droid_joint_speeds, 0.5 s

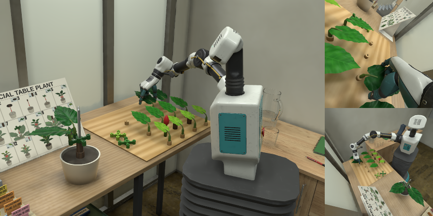R joints -55 127 50 18 66 67, 555 -507 72, 3 -1 -100, 57 82 1, 58, tips 15 -2 125, 15 96 126, 6 45 65, -10 42 57, -22 41 52. Torso joints 221. Base. Camera -66 1195 823, 27 -87 -40, -94 -32 6

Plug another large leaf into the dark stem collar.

[0.18, -0.06, 0.18, -0.16, -0.15, -0.01, 0.56, 0.000, 0.000, 0.000, 0.000, 0.000, 0.000, 0.000, 0.000, 0.000, 0.000, 0.000, 0.000, 0.000, 0.000, 0.000, 0.000, 0.000, 0.000, 0.000]
